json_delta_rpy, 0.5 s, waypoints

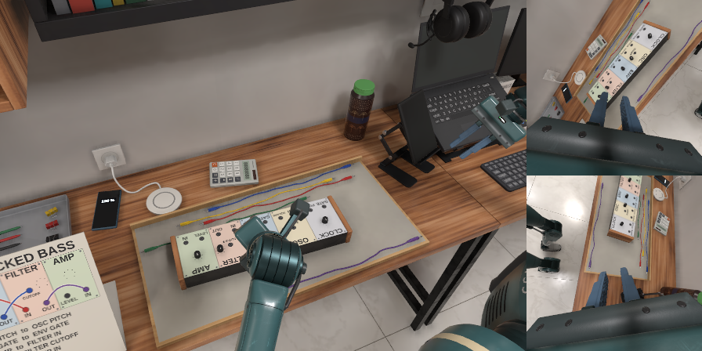R 432 -237 311, 28 51 -81, 89 17 42, 23. L 443 296 303, 62 -25 -74, -78 -29 -55, 23. Base. Camera 71 508 919, 60 -35 -71, -50 -86 0

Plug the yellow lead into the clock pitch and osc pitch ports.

{"right": {"position": {"x": 30.0, "y": -12.5, "z": 11.2}, "rotation": {"roll": -28.4, "pitch": 0.9, "yaw": 0.7}}, "left": {"position": {"x": 26.6, "y": -17.8, "z": 10.8}, "rotation": {"roll": 26.5, "pitch": 15.2, "yaw": -9.4}}}
